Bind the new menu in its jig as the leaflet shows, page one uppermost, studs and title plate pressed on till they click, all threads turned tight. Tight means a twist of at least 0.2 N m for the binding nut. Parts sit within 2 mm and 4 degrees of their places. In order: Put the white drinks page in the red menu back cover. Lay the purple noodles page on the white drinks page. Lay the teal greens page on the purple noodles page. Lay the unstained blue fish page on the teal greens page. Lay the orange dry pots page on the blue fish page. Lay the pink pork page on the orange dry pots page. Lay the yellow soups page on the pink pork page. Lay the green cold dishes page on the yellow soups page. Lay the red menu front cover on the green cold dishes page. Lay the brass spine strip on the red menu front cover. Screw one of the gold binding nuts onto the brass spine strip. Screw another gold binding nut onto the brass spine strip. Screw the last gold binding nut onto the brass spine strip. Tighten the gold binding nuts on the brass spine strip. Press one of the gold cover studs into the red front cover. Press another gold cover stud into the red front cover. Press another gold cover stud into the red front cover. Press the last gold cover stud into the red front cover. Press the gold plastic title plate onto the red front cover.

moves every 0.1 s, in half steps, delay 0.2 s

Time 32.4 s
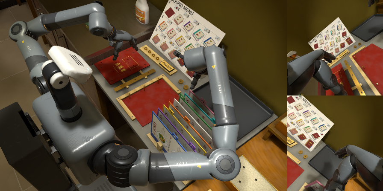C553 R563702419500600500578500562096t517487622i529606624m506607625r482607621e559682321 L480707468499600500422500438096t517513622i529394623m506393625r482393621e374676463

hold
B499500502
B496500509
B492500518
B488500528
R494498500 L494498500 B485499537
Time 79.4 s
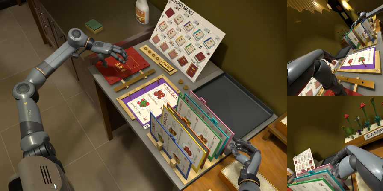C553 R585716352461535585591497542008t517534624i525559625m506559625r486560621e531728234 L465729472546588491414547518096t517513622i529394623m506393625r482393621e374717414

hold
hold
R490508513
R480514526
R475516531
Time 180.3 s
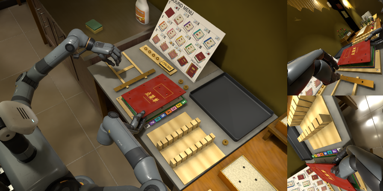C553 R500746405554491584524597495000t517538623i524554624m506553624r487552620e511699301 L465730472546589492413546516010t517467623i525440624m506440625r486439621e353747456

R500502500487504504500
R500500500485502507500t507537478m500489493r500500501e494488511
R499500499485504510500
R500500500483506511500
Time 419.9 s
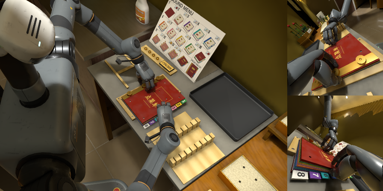C553 R520753415498576565498435576012t517532624i525561625m506561624r486561621e487704294 L500753454499600502431498572026t517475624i525432625m506433625r487460567e426642466

Lt503472488i499511495m500510493r500500497
Rt501502500 Lt505464483i499517493m500515492r500500497
Lt505466485i499515495r500500497
Lt505465484i499517494m500519492r500500497
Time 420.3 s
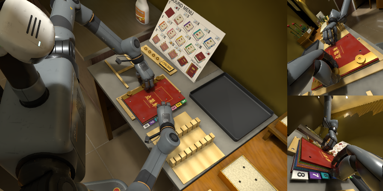C553 R520753415498576564498435576012t517532624i525561625m506561624r486561621e487704294 L500753455499600502432498573019t517471623i525435624m506436624r487460566e426642466

L503498497r500500497
Lt506465484r500500497
hold
Rt501502499 Lr500499497
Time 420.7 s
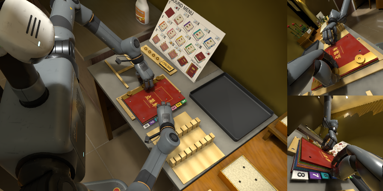C553 R520753415498576564498436576012t517532624i525561625m506561624r486561621e487704294 L500753455499600502432498573017t515470623i525437623m506436624r487460561e426643466

hold
hold
L501500499500534500500r500499499
R500500500 L500500500500564500500
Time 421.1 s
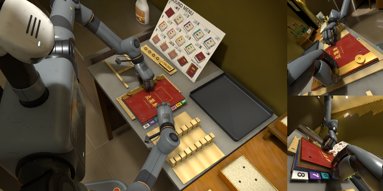C553 R520753415498576564497436576012t517532624i525561625m506561624r486561621e487704294 L500753455499600502432498573017t516470623i525437623m506436624r487459558e426642466

L500500500501548501500
L499500499500518503500
R497500500
Rt501502500
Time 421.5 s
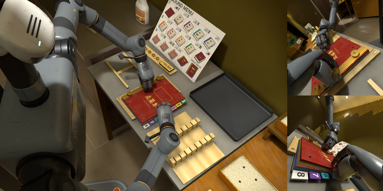C553 R520754415498576564498436576012t517532623i525561625m506561624r486561621e487704294 L500753455500600502456498590015t520470623i525437623m506438623r487458557e430646466

hold
hold
L499500499500522500500t501465483m500515492r500499499
L499500499500540500500
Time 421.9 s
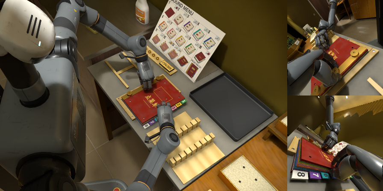C553 R520754415498576564498436576012t517533624i525561625m506561624r486561621e487704294 L500753455499600502457498590015t520470623i525437623m506438623r487458557e431647466

L497500500500532500500
Lt499465484m500515493
hold
hold
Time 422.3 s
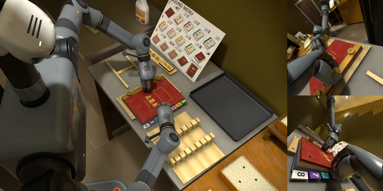C553 R520754415498576564498436576012t517533624i525561625m506561624r486561621e487704294 L500753455499600501475499597015t521469622i525435624m506439623r486457556e433649466

L497500497500524500500
L499500499500542500500
L497500500501532501500t498466484i499519493m500514493
Rt500502499 L494500497501514501500
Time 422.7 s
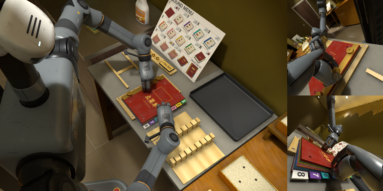C553 R520754415498576564498436576012t517533624i525561625m506561624r486561621e487704294 L500753455500600501480499598016t520469623i525435624m506439623r486457556e434650466

Lt496466484i498522492m500512494
hold
hold
Rt501501500 Lt495466484m500511494
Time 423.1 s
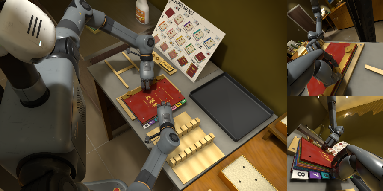C553 R520754415498576564498436576012t517533623i525561625m506561624r486561621e487704294 L501753456500600501492499600016t521469623i525433624m506441623r486457556e437652465

Lt495474490i499517495m500509496
L493502499501506501500t498491498i500506499m500503499
Lt501500500i500499500m500499500
Lt501501500i500498500
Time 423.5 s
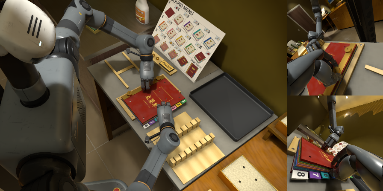C553 R520754415498576564498436576012t517532623i525561625m506561624r486561621e487704294 L501753455500600501492499600016t521470623i525433625m506440623r486457556e437652465

Rt501502500 L494502500t500501500i500497500m500498500
Lt499502500i500497500m500498500
Lt499506499i501493500m500493500r500501502
Lt497513500i501487500m500485500r500501505
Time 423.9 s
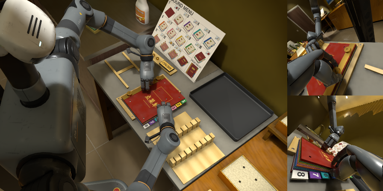C553 R520754415498576564498435576012t517533623i525561625m506561624r486561621e487704294 L501753455500600501494499600021t522472623i525431624m506438623r486457556e437652465

L499498501t496510500i501486500m500484500r500501505
L500482500i501488500m500492501r500501505
L501468501500498500500i500497500r500501505
R500500500 L510474507500486500500i500505500r500501505
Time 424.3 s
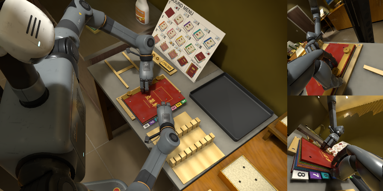C553 R520754415498576564498436576012t517532624i525561625m506561624r486561621e487704294 L500752455500600501495499600047t518483623i527418624m506422624r487458561e437652466

L518490513500470500500i499508500m500501500
L530500521500450500500
L540502525500438500500
Rt501501500 L543500528499432499500
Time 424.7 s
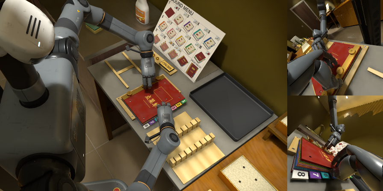C553 R520754415498576564498435576012t517533624i525561625m506561624r486561621e487704294 L503748457499600502479498598045t517484623i526422624m506423624r487459566e435648466

L543498528499430499500
L541500529500430500500
L543500528501432499500
L534500522501444499500
